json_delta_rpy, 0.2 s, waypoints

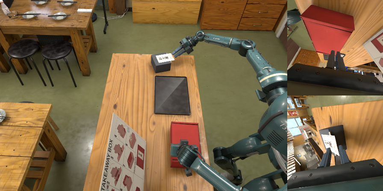R 505 -656 943, 78 22 -58, -56 -15 -81, 25. L 537 68 990, -4 -62 -79, 100 -6 0, 6. Base. Camera 703 553 1940, 1 -64 -77, -100 -1 0

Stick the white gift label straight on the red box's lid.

{"right": {"position": {"x": 14.9, "y": 4.7, "z": -7.0}, "rotation": {"roll": -0.1, "pitch": 0.0, "yaw": -0.1}, "grip": 0.18}, "left": {"position": {"x": -0.1, "y": 0.1, "z": 0.0}, "grip": 0.07}, "base": {"forward": -0.1, "left": -0.1, "turn_left": 0.0}}
